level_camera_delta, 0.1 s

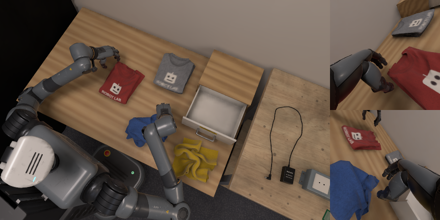R -21 1079 306, 0 100 -6, -6 6 100, 47, tips 17 15 124, 26 78 125, 6 79 124, -15 79 121. L -291 1098 618, 2 100 2, -77 3 -64, 59, tips 17 -9 124, 27 -84 125, 6 -84 125, -16 -85 121. Base. Camera 1196, 0 95 30, 100 0 0

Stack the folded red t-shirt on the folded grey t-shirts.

R485500532500501500501t500499500i500500500m500501500r500501500 L502500501499500501490t501488499i500506499m500503499r501506500 B500500500
